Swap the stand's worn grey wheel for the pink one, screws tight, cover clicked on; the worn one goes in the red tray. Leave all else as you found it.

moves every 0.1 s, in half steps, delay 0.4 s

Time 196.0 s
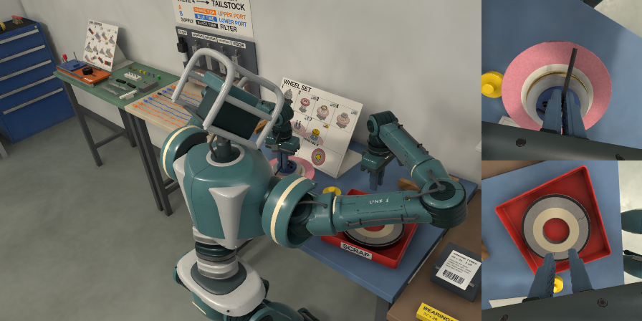C535 R577700486500600501429500430020e588651411 L512714542497600506417494556005e456660587

L489500510500530500500
L494500506500518500500
hold
hold
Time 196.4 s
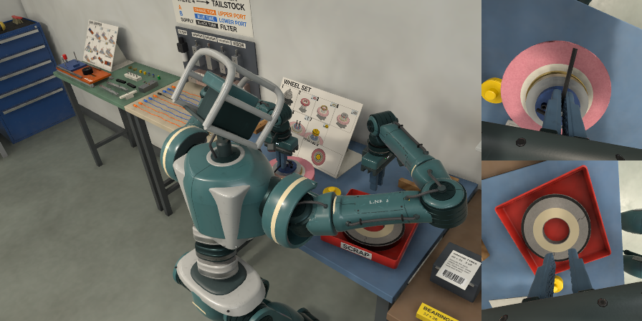C535 R577700486500600501429500430020e588651411 L511714543498600506425495566005e454661588

L502500497500492500500
L503498495500486500500
L504492498500490500500
L503484499500494500500
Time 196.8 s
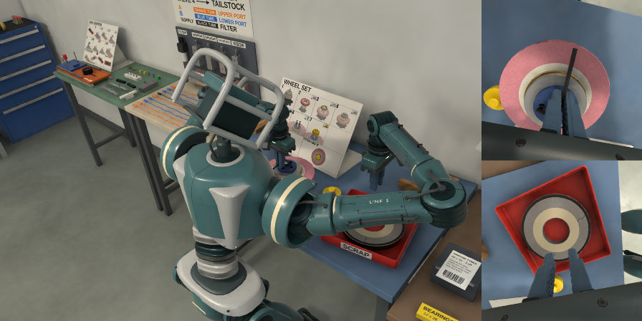C535 R577700486500600501429500430020e588651411 L510714544499600506433495574005e452662588

L503482499502490501500
L508484498502482501500
L516490496502466501500e518484494
L522498495502452501500e524484491
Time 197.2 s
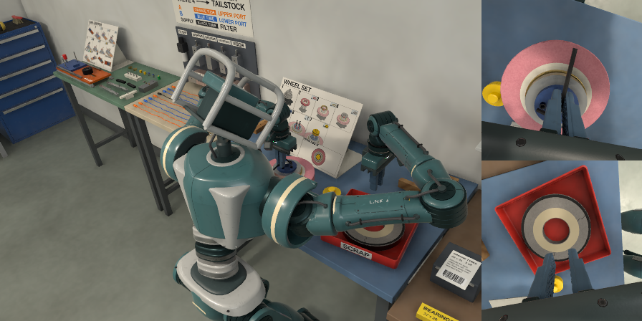C535 R577700486500600501429500430020e588651411 L510713543498600506428495569005e453661588

L524500496502444501500
L524500496502442501500
L526500495502442501500
L526502495502444501500
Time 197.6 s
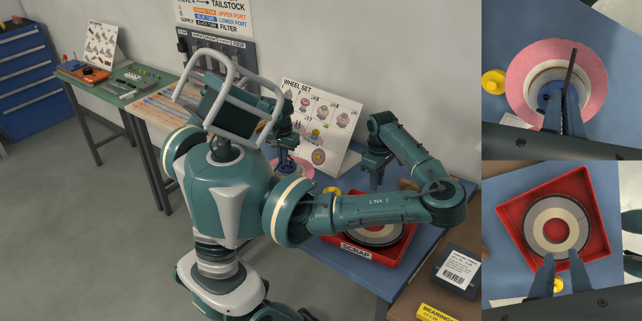C535 R577700486500600501429500430020e588651411 L513710542496600507413493548005e457658587

L525502494502444501500
L525502494502444501500
L524500496502446501500
L521500496501454498500e514492492
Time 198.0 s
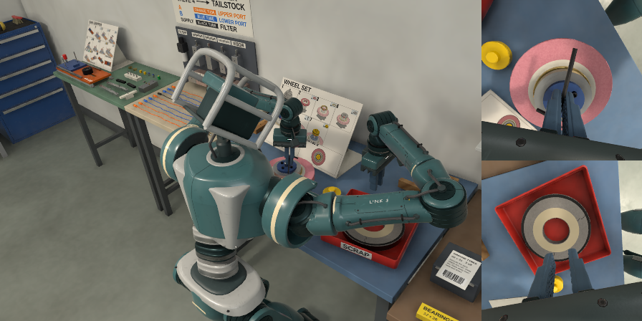C535 R577700486500600501429500430020e588651411 L518710541493600505401493511005e461657585

L512500496501472498500
hold
L500500500
hold
